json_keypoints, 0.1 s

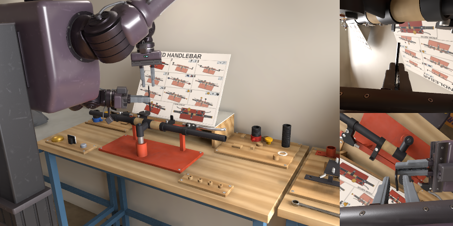R 459 -42 266, 0 0 -100, -61 79 0, 24. L 448 -38 206, 61 -79 -9, 79 61 -1, 5. Base. Camera -479 -784 545, 78 54 -32, 55 -83 -5
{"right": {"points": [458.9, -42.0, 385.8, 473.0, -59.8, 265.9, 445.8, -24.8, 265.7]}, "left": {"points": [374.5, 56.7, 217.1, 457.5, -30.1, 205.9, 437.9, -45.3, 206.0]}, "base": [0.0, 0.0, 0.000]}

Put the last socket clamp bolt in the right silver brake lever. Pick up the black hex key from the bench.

{"right": {"points": [460.4, -42.4, 365.6, 473.4, -60.0, 245.5, 446.1, -25.1, 245.6]}, "left": {"points": [374.8, 56.7, 217.0, 456.0, -31.5, 205.9, 440.2, -43.8, 206.0]}, "base": [0.1, 0.0, 0.000]}
